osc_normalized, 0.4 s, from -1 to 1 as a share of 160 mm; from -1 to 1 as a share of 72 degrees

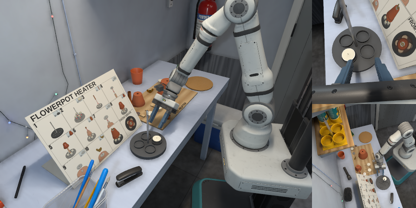R 476 21 873, 37 56 -74, 83 -55 0, 47. Camera 366 763 1500, 12 -81 -57, -99 -15 0

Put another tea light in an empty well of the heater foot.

[0.144, -0.505, 0.040, -0.020, 0.026, -0.315, 0.06]
